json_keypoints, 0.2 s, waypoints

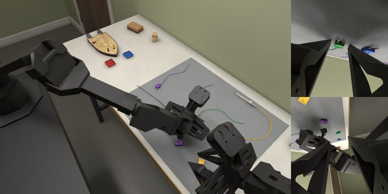R 429 -64 129, -7 72 -69, -100 -9 0, 32. L 569 64 15, 69 15 -71, -20 98 1, 32. Camera 243 -132 569, 34 52 -78, 83 -56 -1
{"right": {"points": [437.6, -150.4, 212.5, 455.0, -61.8, 129.3, 403.0, -66.7, 129.5]}, "left": {"points": [486.2, 46.0, 100.1, 564.1, 88.9, 15.5, 574.5, 38.2, 15.1]}}

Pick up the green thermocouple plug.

{"right": {"points": [437.5, -150.4, 212.5, 455.0, -61.8, 129.3, 403.0, -66.7, 129.5]}, "left": {"points": [486.0, 46.2, 99.9, 564.1, 89.1, 15.5, 574.5, 38.4, 15.2]}}
